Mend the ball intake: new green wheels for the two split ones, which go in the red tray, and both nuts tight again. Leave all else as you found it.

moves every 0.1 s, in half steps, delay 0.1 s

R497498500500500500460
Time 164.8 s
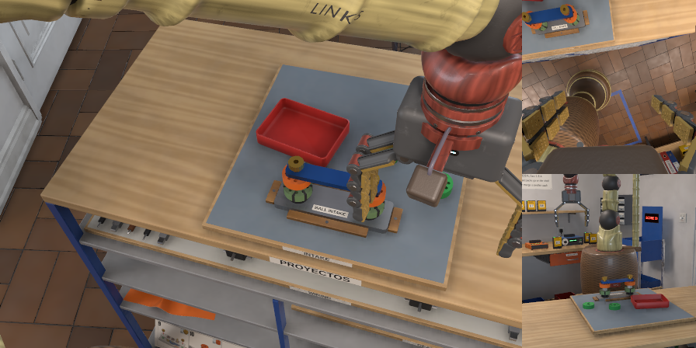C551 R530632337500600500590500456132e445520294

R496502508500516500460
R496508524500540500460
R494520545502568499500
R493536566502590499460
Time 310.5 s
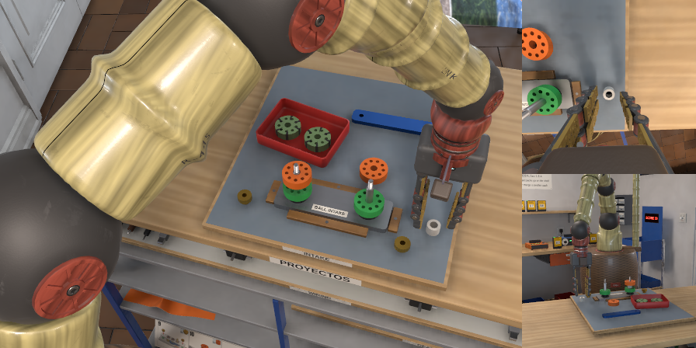C551 R550700388500600500594500467038e493557338

R497510500
R497522500
R496528498
R499522498500500500477
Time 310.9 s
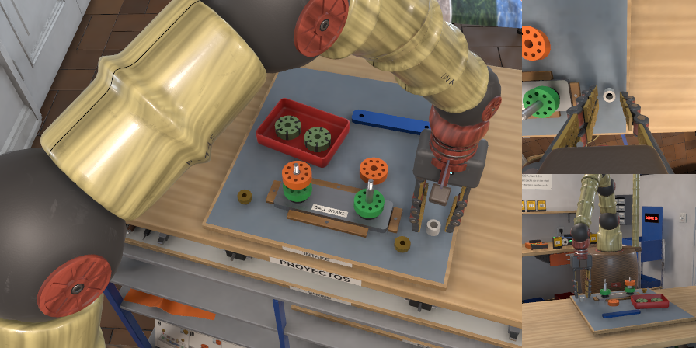C551 R549704388500600500594500467038e494559339

R498514497
hold
R497498500
R497496500
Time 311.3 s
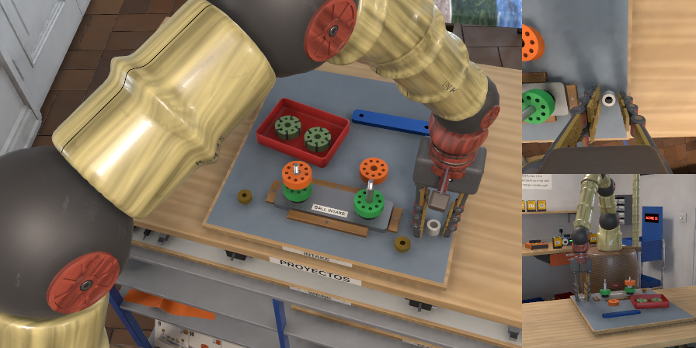C551 R550707388500600500594500467028e495561340

hold
hold
hold
R497496500499500498493
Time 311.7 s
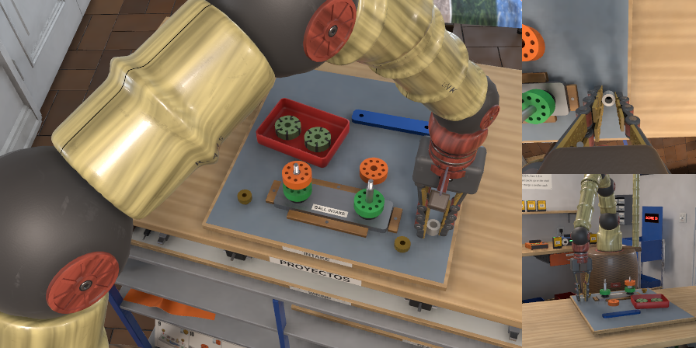C551 R550707388500600500594500467020e495561340

R497496500499500498504
hold
hold
R498486497
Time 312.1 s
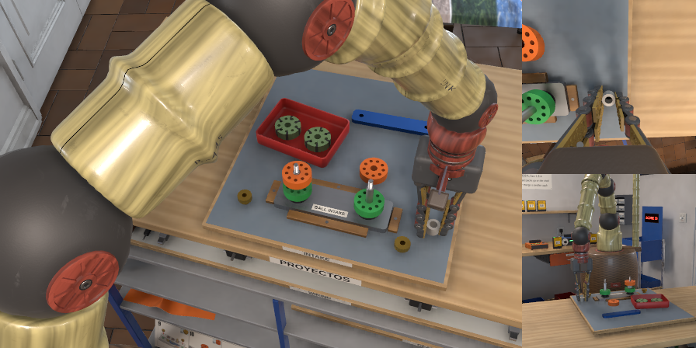C551 R550707388500600499594500467020e495561340

R496470498
R491442502
R479422506
R463408514
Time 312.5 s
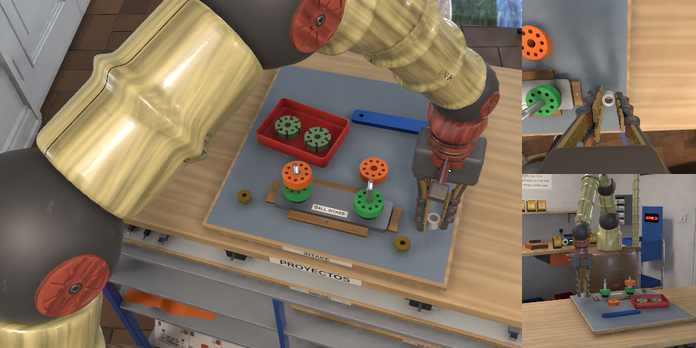C551 R549699388500600500594499467020e493558339

R442412520
R428426528
R420442531501500502500
R424460529
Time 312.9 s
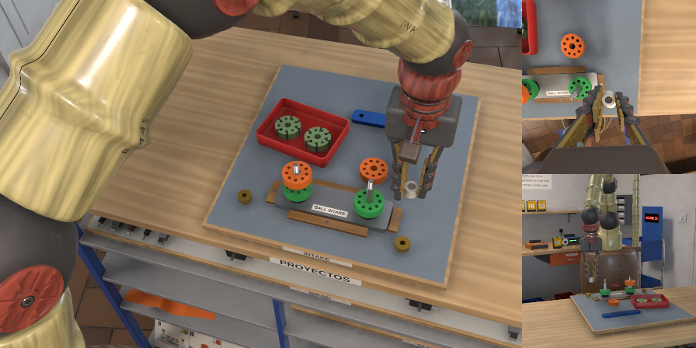C551 R537683392501600500594499467020e482547335

R436474524
R452492517
R470502510
R485504504
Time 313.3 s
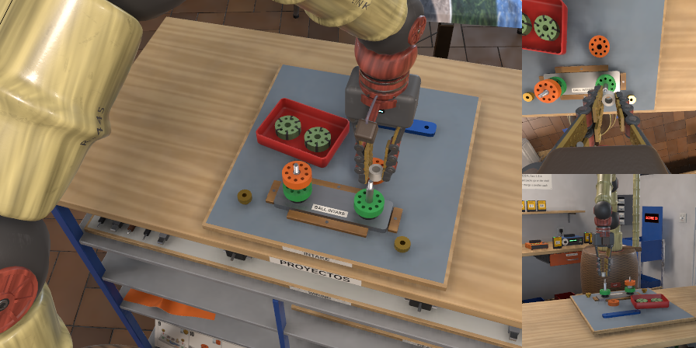C551 R525680397501600500594499467020e474543335

hold
hold
hold
hold
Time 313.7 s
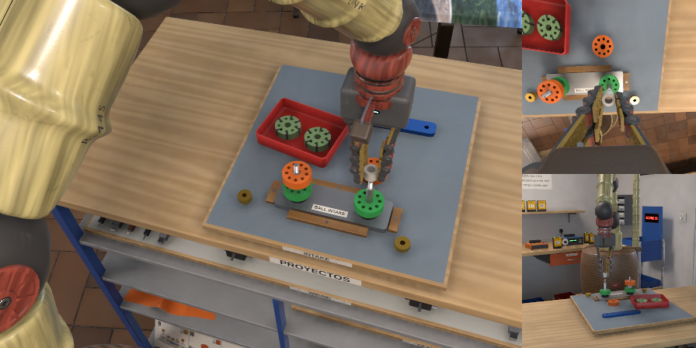C551 R524680397500600500594500467020e473543335

hold
R500498497
hold
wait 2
R499514498
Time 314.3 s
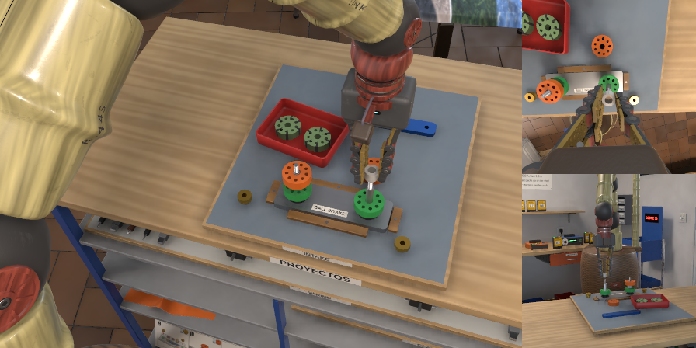C551 R524680397500600500594500467020e473543335

R499530498
R499540498
R499532498
R499516498
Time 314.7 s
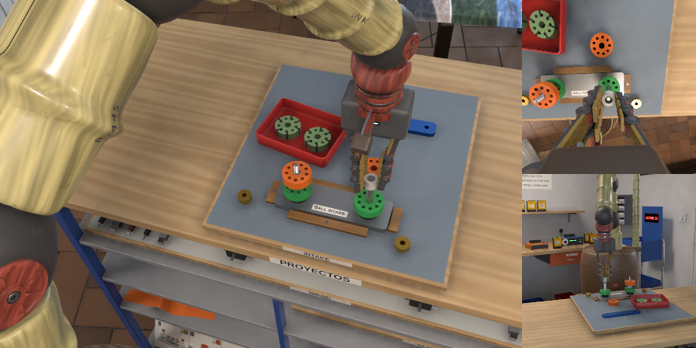C551 R524687397500600500594500467020e475545337

hold
R499496498
hold
R499500498
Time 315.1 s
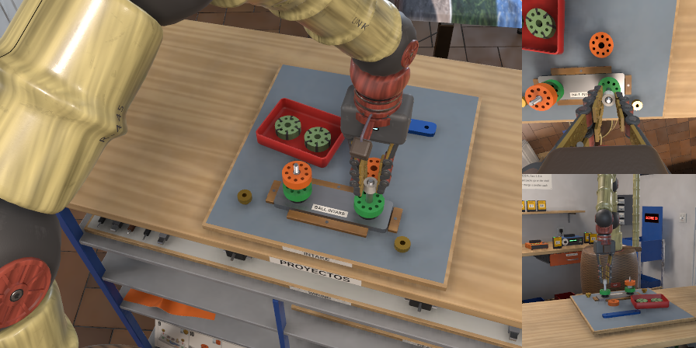C551 R524688397500600500594500467020e476546338

R499514498
R499530498
R499536498
R499528498500500500518
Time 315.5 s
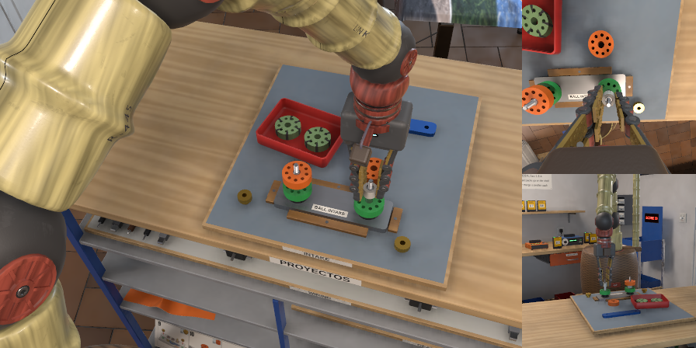C551 R524693397500600500594500467020e477548339

R499516498
R499506498
hold
hold
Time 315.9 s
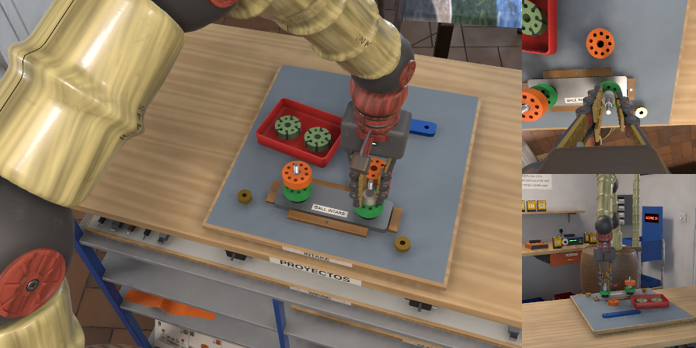C551 R524696397500600500594500467020e478550341

hold
hold
hold
hold
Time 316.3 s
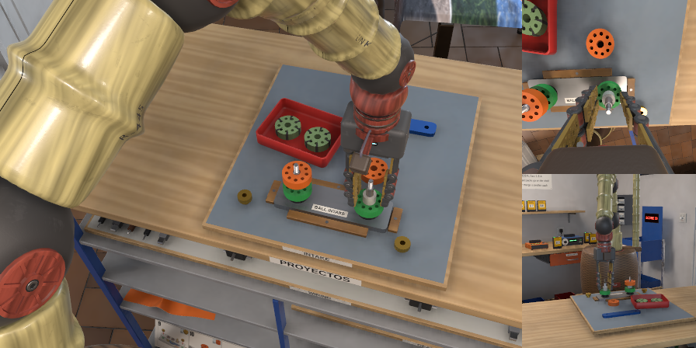C551 R524696397500600500594500467038e478551341

R499474498
R500454500500500500527
R504456522
R508482547
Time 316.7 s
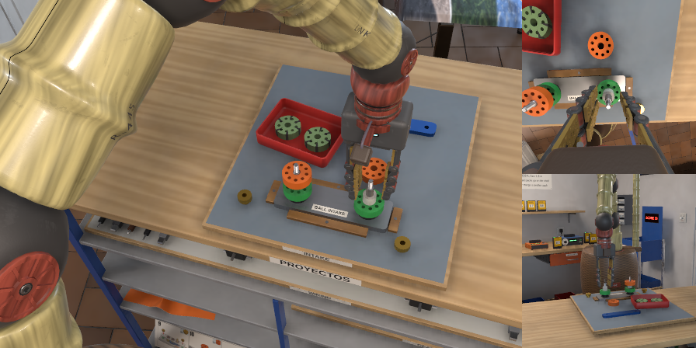C551 R524691398500600500594500467038e477548340

R516510573
R519528584
R516538576
R511536557
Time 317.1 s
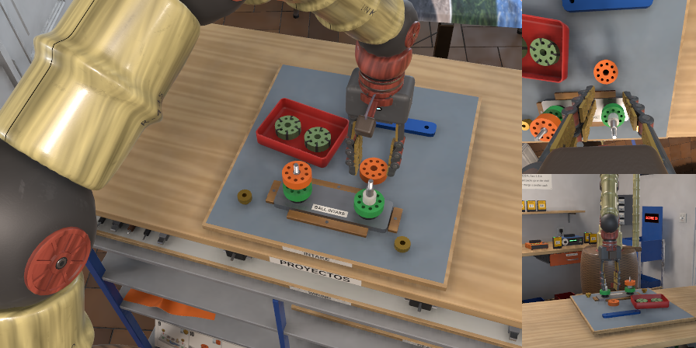C551 R527694413500600499594500467052e480554348

R506532531
R503524513
R500512503
hold
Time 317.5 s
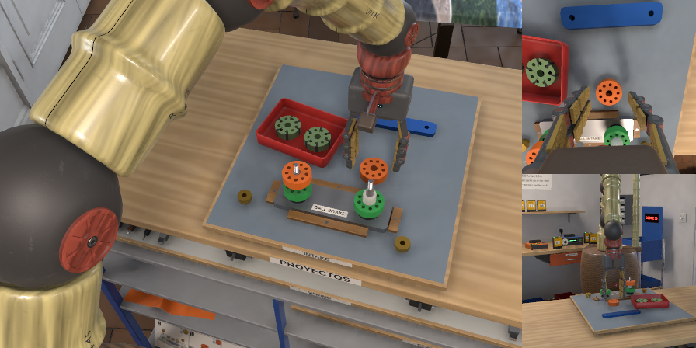C551 R529700419500600499594500467065e483561354

hold
hold
R500510497
R500522497
R500528497
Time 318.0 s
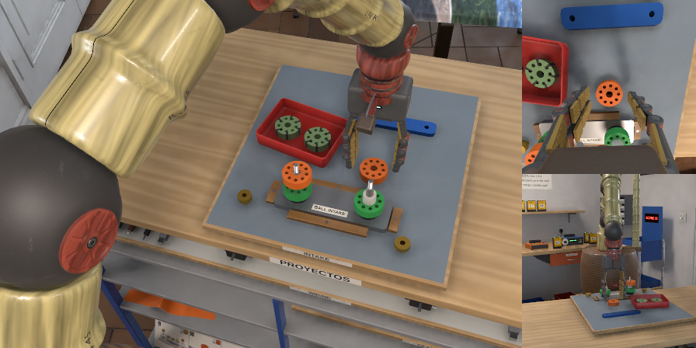C551 R529701419500600500594500467065e483562355

R500520500502500499477
R499510498
R498504497
R499498498500500500500
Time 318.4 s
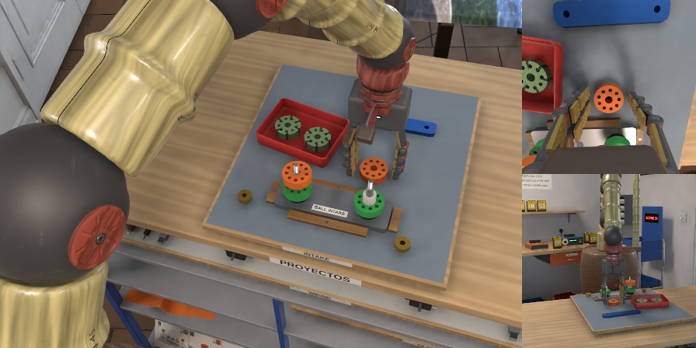C551 R529706419500600500594500467065e484565356

hold
hold
hold
hold
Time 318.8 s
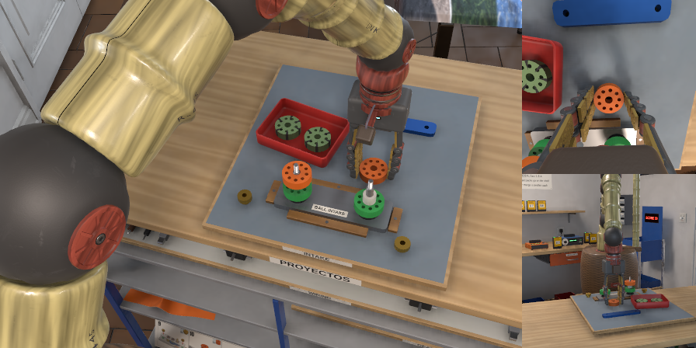C551 R529706419500600500594500467049e484565357

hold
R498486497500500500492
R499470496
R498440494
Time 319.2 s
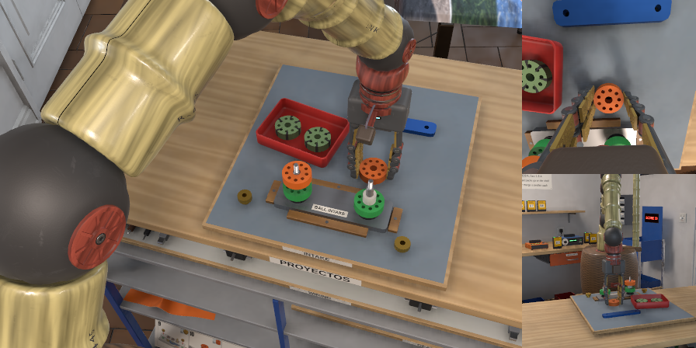C551 R529706419500600500594500467048e484565356

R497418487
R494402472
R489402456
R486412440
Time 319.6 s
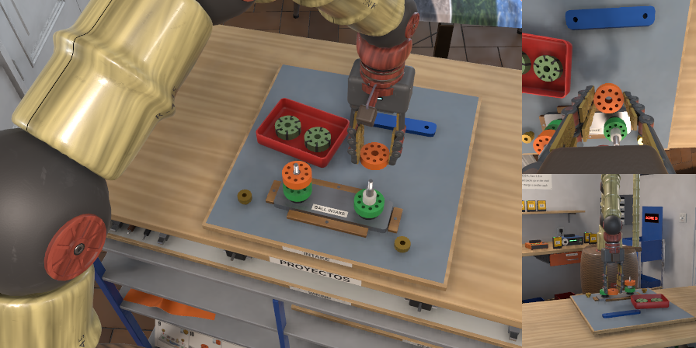C551 R528692417500600500594500467048e480556350

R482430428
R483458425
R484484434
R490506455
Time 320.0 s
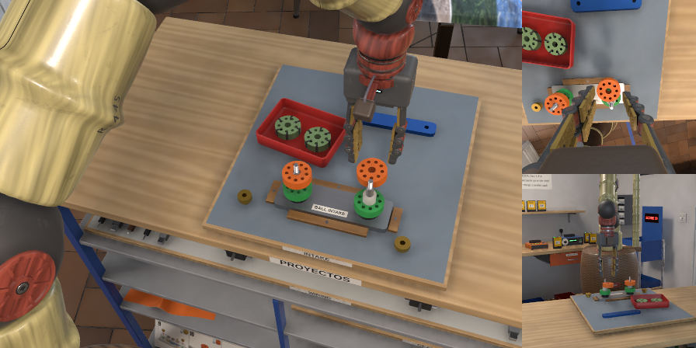C551 R525677403501600501594500467044e474544337

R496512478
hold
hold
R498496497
